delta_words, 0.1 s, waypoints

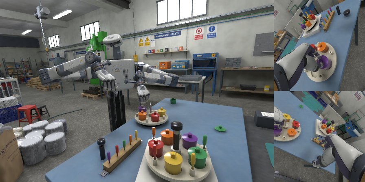R -159 179 728, 0 100 0, 80 0 -60, 47, tips 15 4 124, 15 89 125, 6 43 74, -10 40 66, -22 39 60. L 19 315 879, 2 100 -3, -22 3 98, 4, tips 15 -32 124, 16 -57 126, 7 -45 63, -10 -43 56, -22 -42 51. Base. Camera 416, -1 23 97, 100 5 0

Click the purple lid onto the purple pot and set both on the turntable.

R right 0 tipaway 0 open 1t500499500i500500500m500500500r500500500l500500500 L left 1 down 3 tipaway 0 close 4t502486496i502513495m500500501r500499501l501501501 B500500499
